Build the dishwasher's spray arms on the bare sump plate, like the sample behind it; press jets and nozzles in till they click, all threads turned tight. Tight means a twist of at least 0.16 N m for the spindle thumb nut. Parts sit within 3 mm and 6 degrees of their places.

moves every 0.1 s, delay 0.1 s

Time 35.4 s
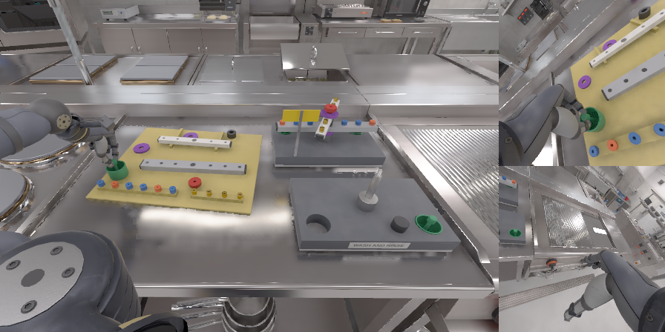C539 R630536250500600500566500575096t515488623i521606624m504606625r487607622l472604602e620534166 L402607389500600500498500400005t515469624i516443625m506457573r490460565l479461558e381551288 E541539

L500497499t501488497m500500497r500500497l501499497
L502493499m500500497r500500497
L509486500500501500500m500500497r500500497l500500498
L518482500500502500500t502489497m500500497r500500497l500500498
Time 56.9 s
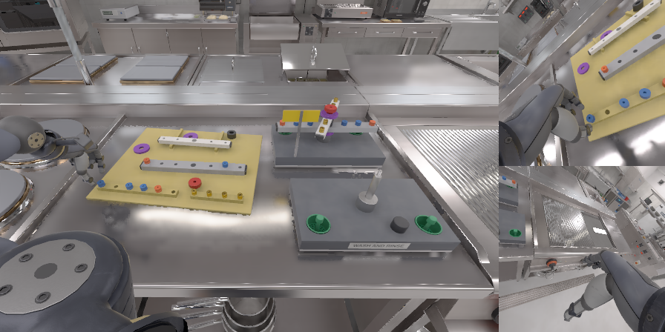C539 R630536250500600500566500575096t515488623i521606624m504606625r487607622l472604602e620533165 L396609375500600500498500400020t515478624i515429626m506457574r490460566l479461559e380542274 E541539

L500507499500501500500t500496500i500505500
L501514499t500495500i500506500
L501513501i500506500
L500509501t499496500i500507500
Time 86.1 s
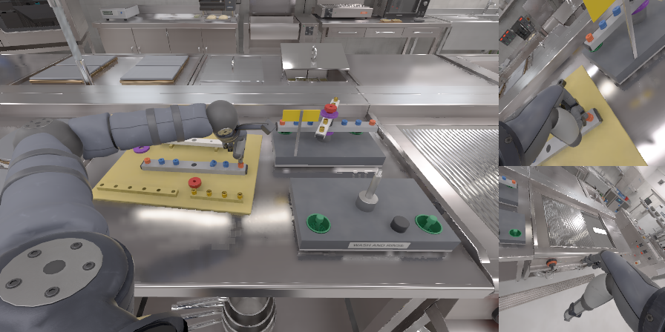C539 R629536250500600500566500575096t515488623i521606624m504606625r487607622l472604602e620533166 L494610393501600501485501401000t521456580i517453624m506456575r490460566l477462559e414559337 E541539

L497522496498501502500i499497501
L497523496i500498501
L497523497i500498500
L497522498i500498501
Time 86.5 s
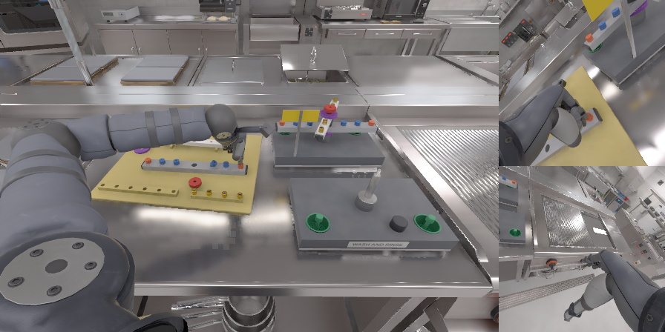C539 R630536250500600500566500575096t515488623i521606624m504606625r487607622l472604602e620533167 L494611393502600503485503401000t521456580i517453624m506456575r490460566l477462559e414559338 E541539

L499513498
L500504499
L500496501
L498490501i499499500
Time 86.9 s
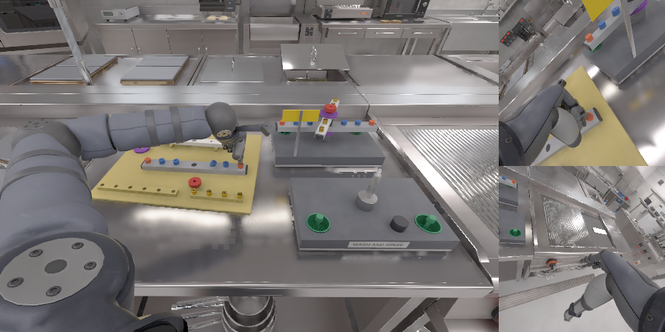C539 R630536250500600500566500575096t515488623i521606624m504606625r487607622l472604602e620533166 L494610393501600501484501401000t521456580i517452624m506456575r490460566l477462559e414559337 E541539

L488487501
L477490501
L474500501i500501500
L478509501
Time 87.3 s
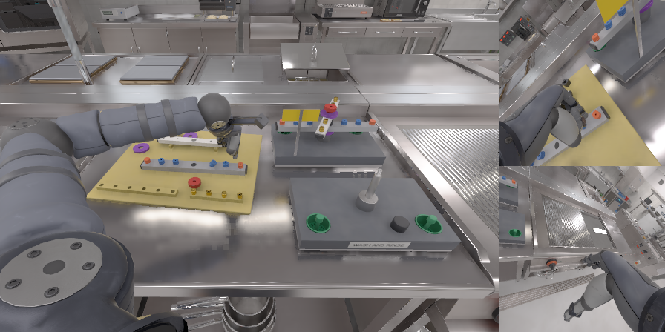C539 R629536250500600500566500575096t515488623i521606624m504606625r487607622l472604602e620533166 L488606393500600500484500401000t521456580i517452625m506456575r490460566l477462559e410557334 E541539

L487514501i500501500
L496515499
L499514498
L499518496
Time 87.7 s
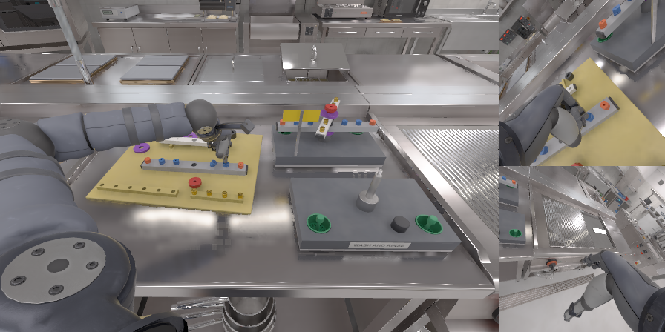C539 R629536250500600500566500575096t515488623i521606624m504606625r487607622l472604602e620533166 L482610394500600501484501401000t521456580i517453624m506456575r490460566l477462559e406556331 E541539

L498521496i500499500
L498523496i500498501
L498523497
L498521497
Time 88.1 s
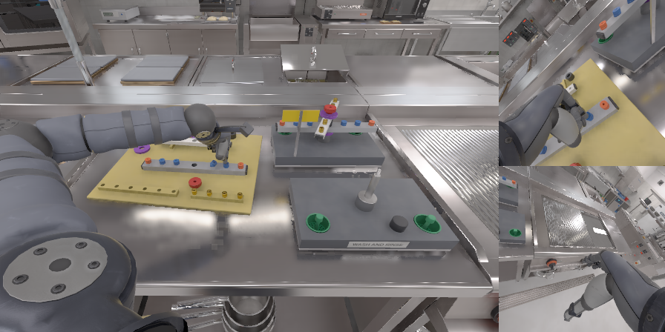C539 R629536250500600500566500575096t515488623i521606624m504606625r487607622l472604602e620533167 L482611394502600503484503401000t521456580i517454624m506456575r490460566l477462559e406556332 E541539

L500513498
L501504500i499497501
L501496502
L501490501
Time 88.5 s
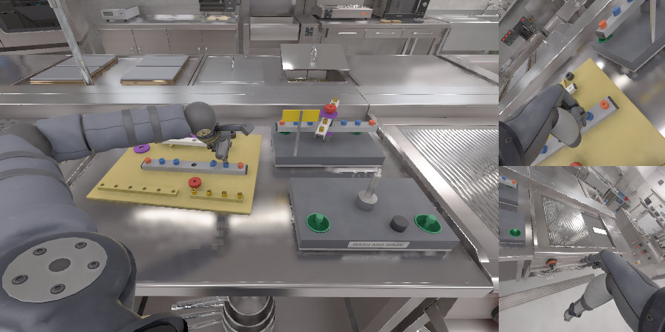C539 R630536250500600500566500575096t515488623i521606624m504606625r487607622l472604602e620533166 L482610393500600501484501401000t521456580i517452624m506456575r490460566l477462559e406556331 E541539

L501490500i500499500
Li500501500
Li500501500
hold
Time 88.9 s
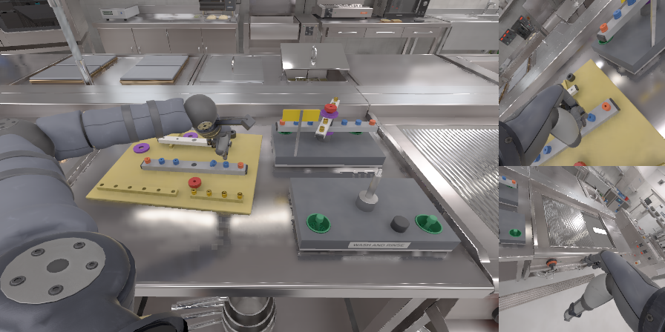C539 R629536250500600500566500575096t515488623i521606624m504606625r487607622l472604602e620533166 L482607393500600500484500401000t521456580i517453624m506456575r490460566l477462559e406556331 E541539

hold
hold
L488496500
L475495501500499500500
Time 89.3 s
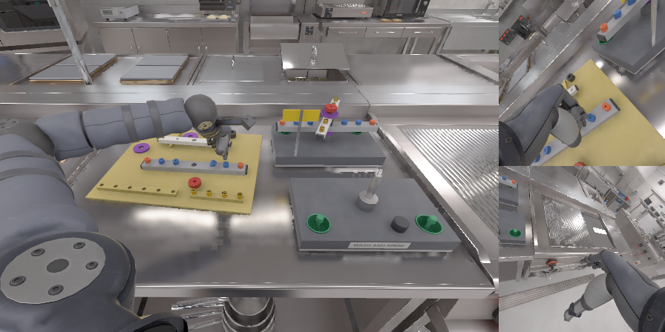C539 R629536250500600500566500575096t515488623i521606624m504606625r487607622l472604602e620533165 L482607393500600500484500401000t521456580i517453624m506456575r490460566l477462559e407556331 E541539

L473501501
L478508501
L488513500
L496516499
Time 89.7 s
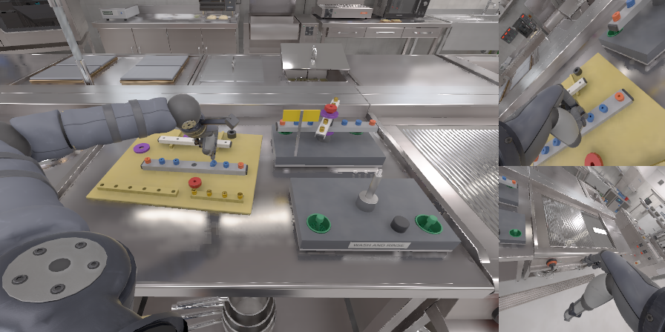C539 R630536250500600500566500575096t515488623i521606624m504606625r487607622l472604602e620533166 L472609394500600500485500401000t521456580i517453624m506456575r490460566l477462559e401553325 E541539

L499515498
L500516495
L500519495
L500521496i500499500
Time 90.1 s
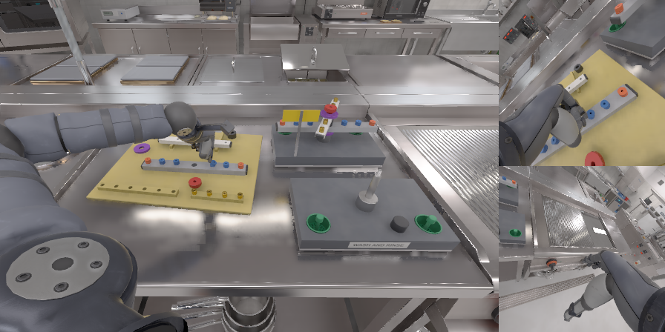C539 R630536250500600500566500575096t515488623i521606624m504606625r487607622l472604602e620533166 L471611395501600502486502401000t521456580i517452625m506456575r490460566l477462559e400552325 E541539

L503520496
L502508499i500498501
L503499500i499494502
L504490503
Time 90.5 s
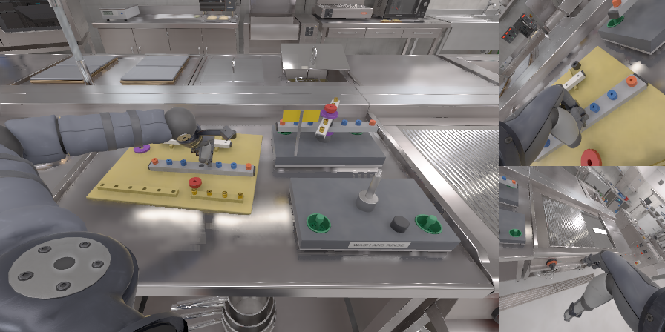C539 R630536250500600500566500575096t515488623i521606624m504606625r487607622l472604602e620533166 L470614394500600501485501401000t521457580i518456623m506456575r490460566l477462559e400552325 E541539

L503483504
L499482502i500501500
L483486501i500501500
L466490502e484492481
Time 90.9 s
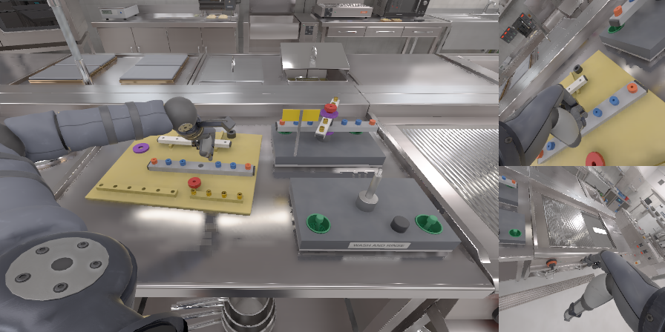C539 R629536250500600500566500575096t515488623i521606624m504606625r487607622l472604602e620533165 L470608394500600500485500401000t521456580i517451625m506456575r490460566l477462559e398551323 E541539

L454496503e480490473
L450501504e482489473
L456506504e487492479
L468509502
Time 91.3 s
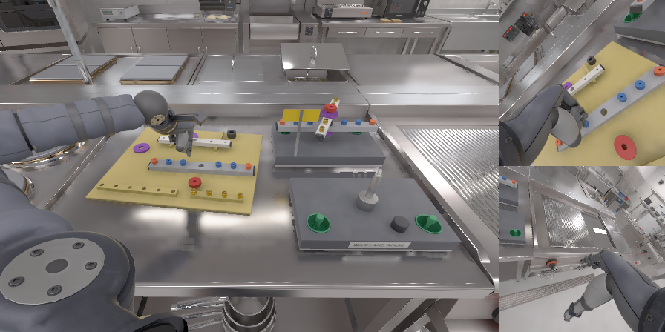C539 R630536250500600500566500575096t515488623i521606624m504606625r487607622l472604602e620533165 L453606395500600500485500401000t521456580i517452625m506456575r490460566l477462559e393548314 E541539

L483512501
L494515499
L499514498
L500512497
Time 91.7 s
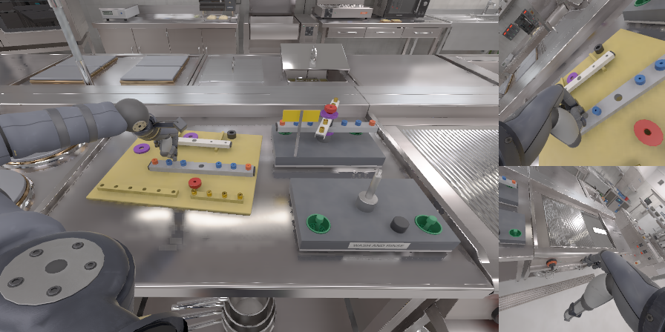C539 R629536250500600500566500575096t515488623i521606624m504606625r487607622l472604602e620533165 L444612396500600500485500401000t521456580i517452625m506456575r490460566l477462559e390547310 E541539

L500510497
L499509497
L499510497
L500509499i500501500
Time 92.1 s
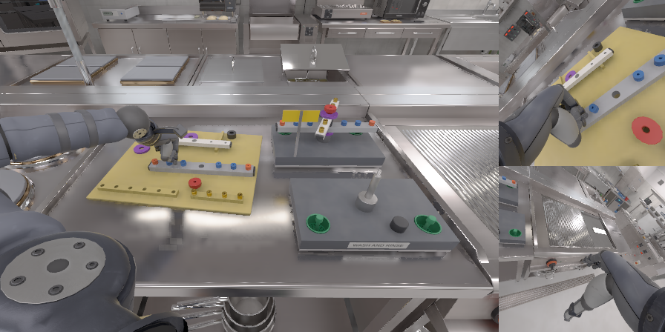C539 R629536250500600500566500575096t515488623i521606624m504606625r487607622l472604602e620533166 L443614396500600501485501401000t521456580i517451625m506456575r490460566l477462559e390547311 E541539

L500501501
L501491502i500501500
L502484503i500501500
L499482502
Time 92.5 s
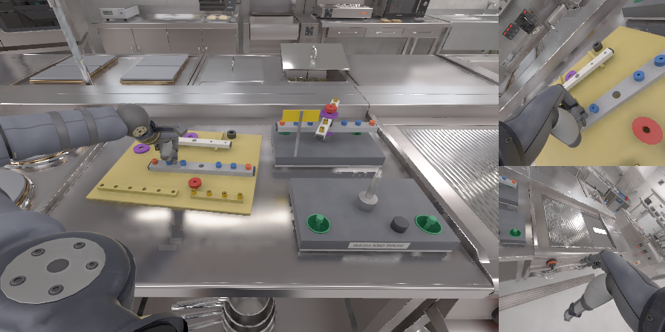C539 R630536250500600500566500575096t515488623i521606624m504606625r487607622l472604602e620533165 L444612396500600500485500401000t521456580i517452625m506456575r490460566l477462559e390547310 E541539

L488486501
L476491502
L474500503
L478509502
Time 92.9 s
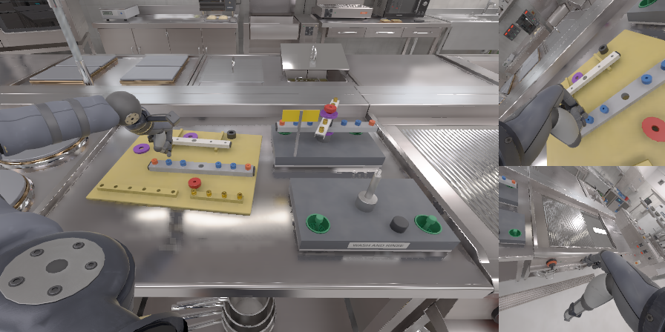C539 R629536250500600500566500575096t515488623i521606624m504606625r487607622l472604602e620533165 L437606397500600500485500401000t521456580i517453624m506456575r490460566l477462559e388545307 E541539

L488514500
L497515498
L500514497e499504499
L500512497
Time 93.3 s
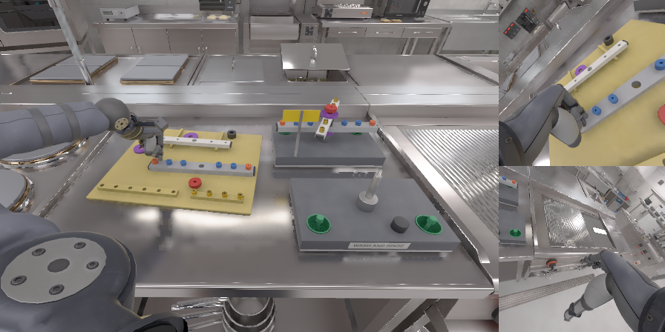C539 R629536250500600500566500575096t515488623i521606624m504606625r487607622l472604602e620533165 L433612397500600500485500401000t521456580i517452624m506456575r490460566l477462559e388545306 E541539

L499509497
L499509497
L499510498
L499508499
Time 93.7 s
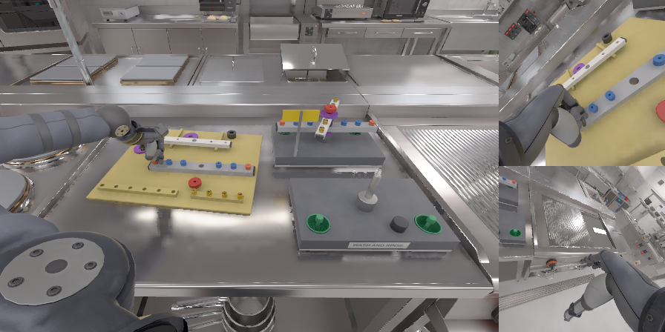C539 R629536250500600500566500575096t515488623i521606624m504606625r487607622l472604602e620533166 L432614397500600501485501401000t521456580i517452625m506456575r490460566l477462559e388545306 E541539

L500500501
L501491503
L501484504
L499482502
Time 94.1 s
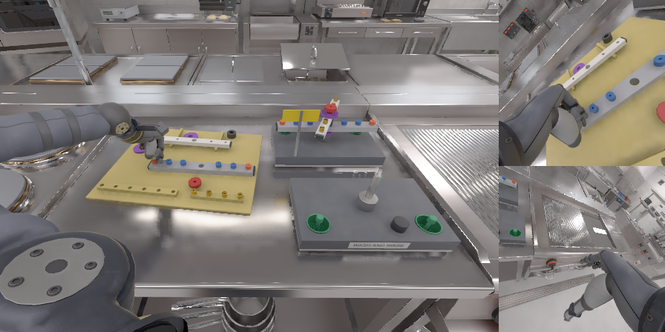C539 R630536250500600500566500575096t515488623i521606624m504606625r487607622l472604602e620533165 L433612396500600500485500401000t521456580i517452624m506456575r490460566l477462559e388545305 E541539

L488486501
L476491501
L473501502
L478509502
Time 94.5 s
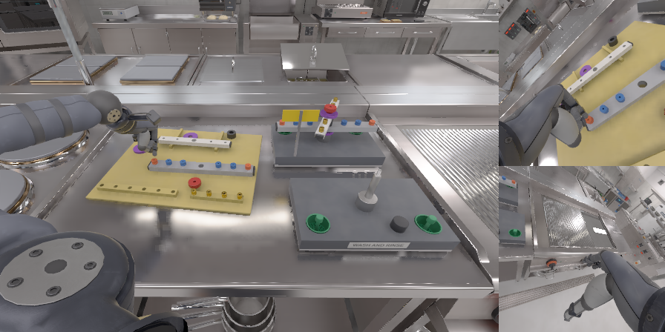C539 R629536250500600500566500575096t515488623i521606624m504606625r487607622l472604602e620533166 L426606398500600500485500401000t521456580i517452624m506456575r490460566l477462559e386544303 E541539

L488513500
L497515498
L500514497
L500512497
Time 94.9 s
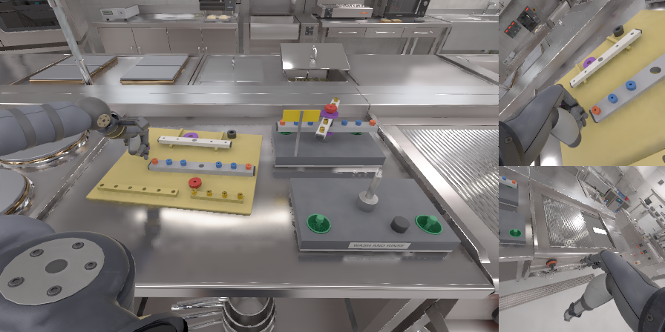C539 R629536250500600500566500575096t515488623i521606624m504606625r487607622l472604602e620533165 L421612398500600500485500401000t521456580i517452624m506456575r490460566l477462559e386544302 E541539

L499509497
L499508497
L499509498
L499507499
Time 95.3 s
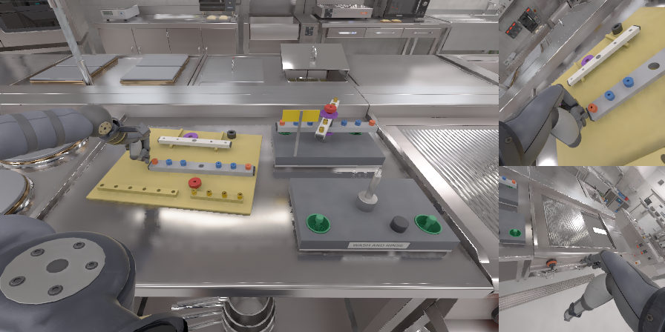C539 R629536250500600500566500575096t515488623i521606624m504606625r487607622l472604602e620533166 L421614397500600501485501401000t521456580i517452625m506456575r490460566l477462559e386544303 E541539

L500499501
L500490503
L500483504
L501482502
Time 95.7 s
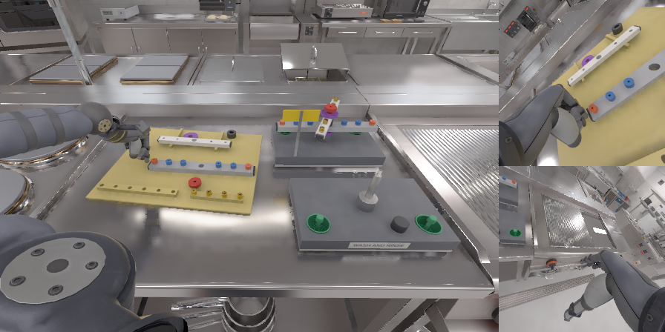C539 R630536250500600500566500575096t515488623i521606624m504606625r487607622l472604602e620533165 L422612397500600500485500401000t521456580i517452624m506456575r490460566l477462559e387544302 E541539

L501489500e499502498
Le499504499
hold
hold
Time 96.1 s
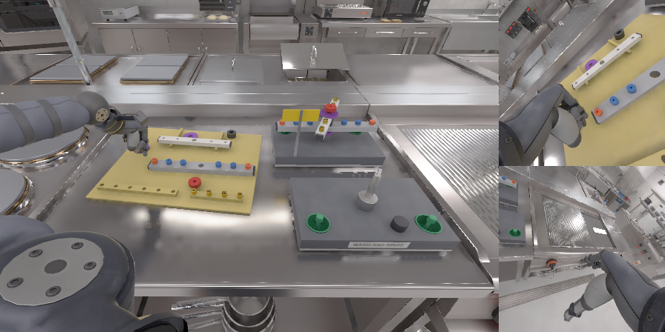C539 R630536250500600500566500575096t515488623i521606624m504606625r487607622l472604602e620533166 L421607398500600500485500401000t521456580i517452624m506456575r490460566l477462559e386544302 E541539

hold
hold
hold
L500500499
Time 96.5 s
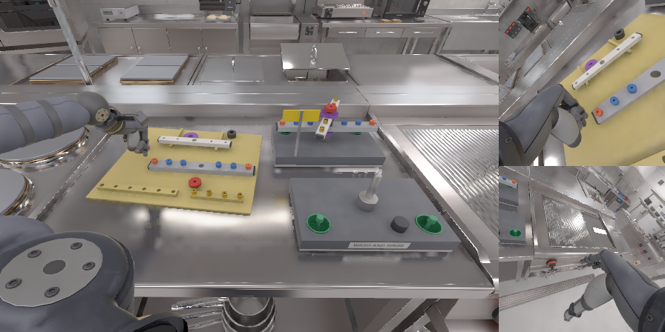C539 R629536250500600500566500575096t515488623i521606624m504606625r487607622l472604602e620533166 L422607398500600500485500401000t521456580i517452624m506456575r490460566l477462559e386545302 E541539

hold
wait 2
L500503500
L500506499
L500510498
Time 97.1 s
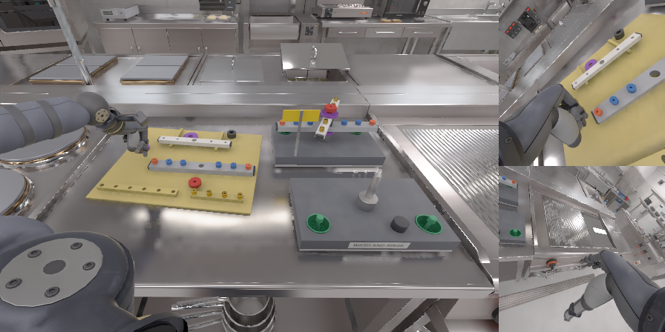C539 R630536250500600500566500575096t515488623i521606624m504606625r487607622l472604602e620533165 L422608398500600500485500401000t521456580i517452624m506456575r490460566l477462559e386544302 E541539

L500512498
L499514497
L499514497
L499511497
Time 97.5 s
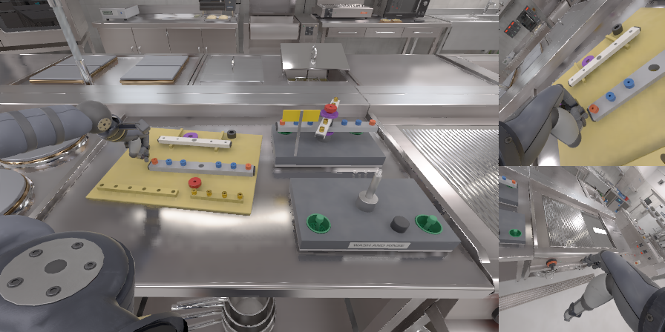C539 R630536250500600500566500575096t515488623i521606624m504606625r487607622l472604602e620533165 L421613397500600500485500401000t521456580i517452624m506456575r490460566l477462559e386544302 E541539

L500508497
hold
L501500500
L502489503
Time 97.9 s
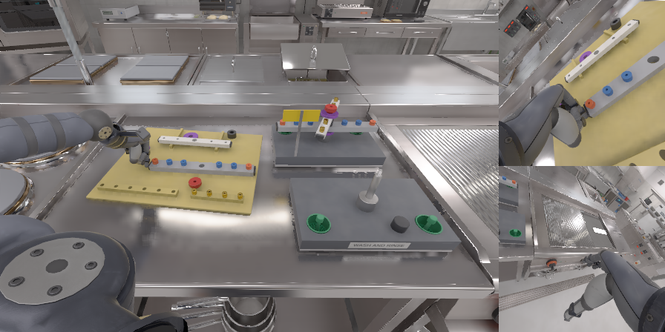C539 R630536250500600500566500575096t515488623i521606624m504606625r487607622l472604602e620533165 L421617396500600500485500401000t521456580i517453624m506456575r490460566l477462559e386544302 E541539

L502479505
L502477505
L502481502
L512487500
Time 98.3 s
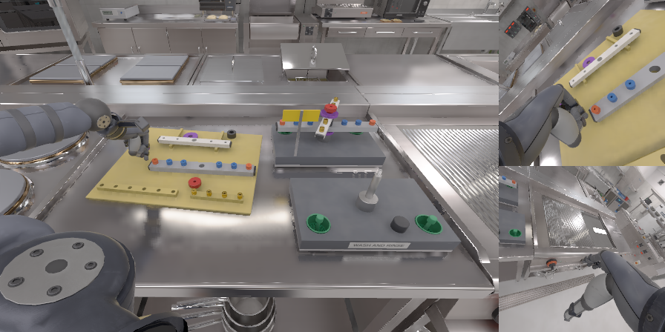C539 R629536250500600500566500575096t515488623i521606624m504606625r487607622l472604602e620533165 L422610397500600500485500401000t521456580i517452624m506456575r490460566l477462559e386544302 E541539

L523493498
L526501498
L522508498
L512514498
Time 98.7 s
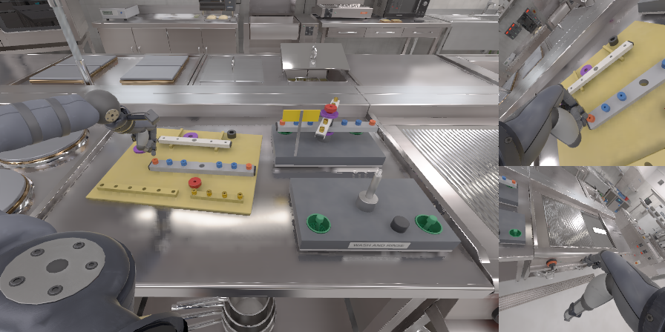C539 R630536250500600500566500575096t515488623i521606624m504606625r487607622l472604602e620533165 L430607397500600500485500401000t521456580i517452624m506456575r490460566l477462559e387544304 E541539

L503517498
L499516497
L498514496
L498511497
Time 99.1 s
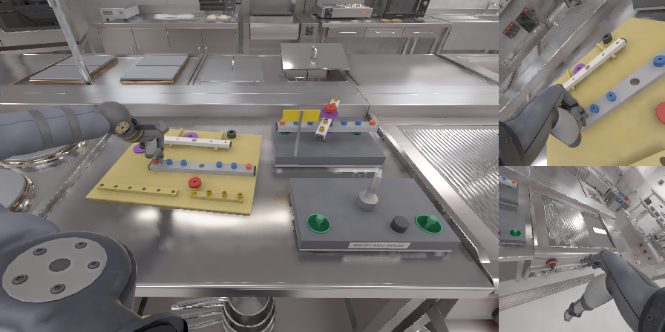C539 R630536250500600500566500575096t515488623i521606624m504606625r487607622l472604602e620533165 L433613396500600500485500401000t521456580i517452624m506456575r490460566l477462559e388544306 E541539

L498513496
hold
L499512498
L499502501e500504501
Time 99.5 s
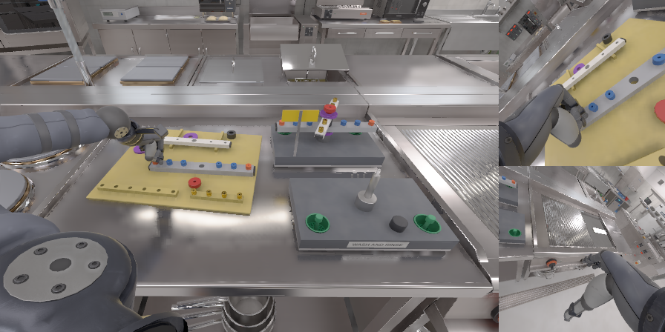C539 R629536250500600500566500575096t515488623i521606624m504606625r487607622l472604602e620533166 L432614396501600502485502401000t521456580i517452625m506456575r490460566l477462559e387544306 E541539

L500491503e500504501
L501484504e500501500
L503481502e500500500
L513485499
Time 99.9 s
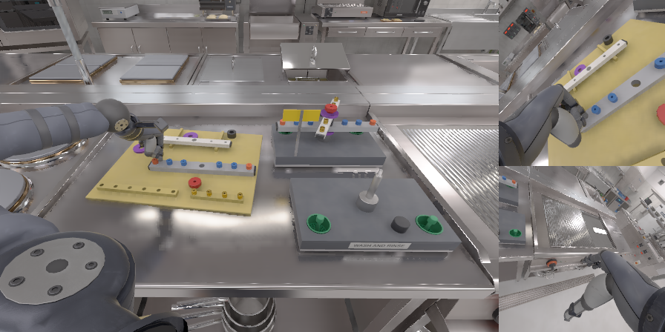C539 R630536250500600500566500575096t515488623i521606624m504606625r487607622l472604602e620533165 L433609396500600500485500401000t521456580i517452625m506456575r490460566l477462559e388545305 E541539

L524491498
L526501498
L521509498
L512514498
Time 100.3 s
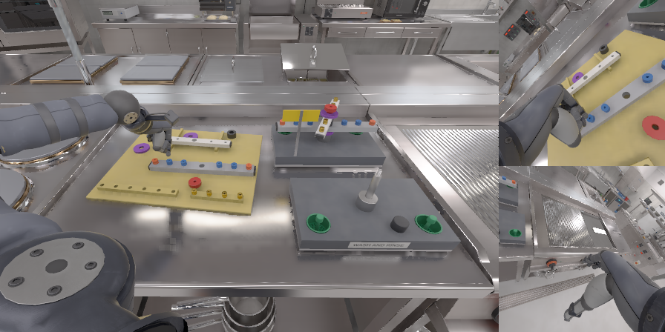C539 R629536250500600500566500575096t515488623i521606624m504606625r487607622l472604602e620533165 L442607396500600500485500401000t521456580i517452624m506456575r490460566l477462559e390546309 E541539

L502516498
L498516497
L499514497
L499511497
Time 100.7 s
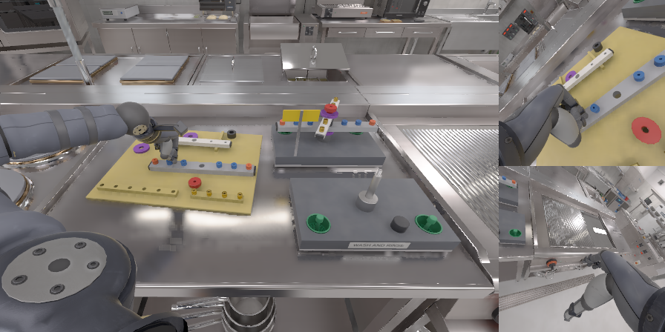C539 R629536250500600500566500575096t515488623i521606624m504606625r487607622l472604602e620533166 L444613395500600500485500401000t521456580i517452624m506456575r490460566l477462559e390546310 E541539

L499513496
hold
L499512498
L500502500
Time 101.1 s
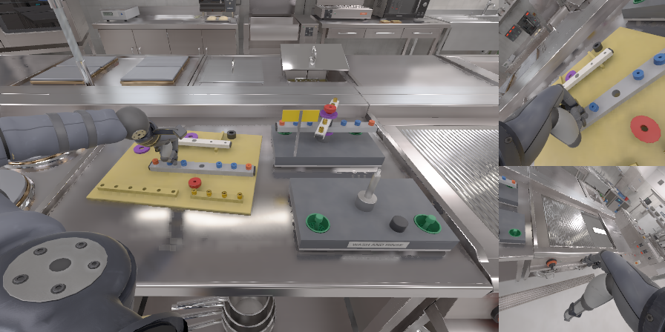C539 R629536250500600500566500575096t515488623i521606624m504606625r487607622l472604602e620533166 L443614396501600502485502401000t521456580i517452625m506456575r490460566l477462559e390546311 E541539

L501491502
L502484504
L504481502
L518484498
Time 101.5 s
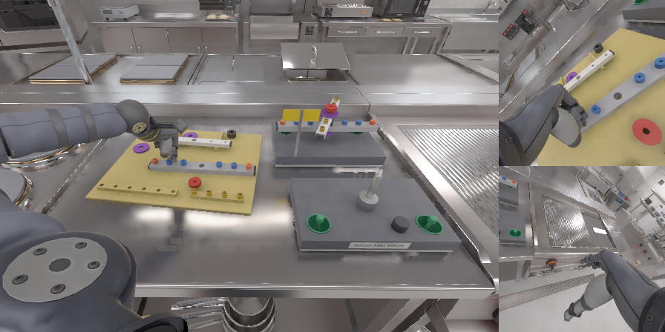C539 R630536250500600500566500575096t515488623i521606624m504606625r487607622l472604602e620533165 L444610395500600500485500401000t521456580i517452625m506456575r490460566l477462559e390546309 E541539

L534489497
L546497497
L550502497
L543506497
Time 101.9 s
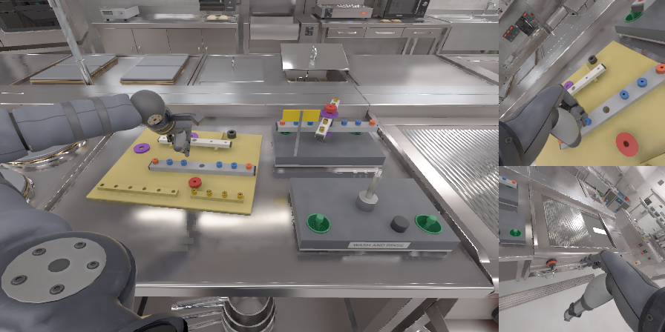C539 R630536250500600500566500575096t515488623i521606624m504606625r487607622l472604602e620533166 L457606395500600500485500401000t521456580i517452624m506456575r490460566l477462559e394548316 E541539

L532509497
L516513497
L503516497
L498516497
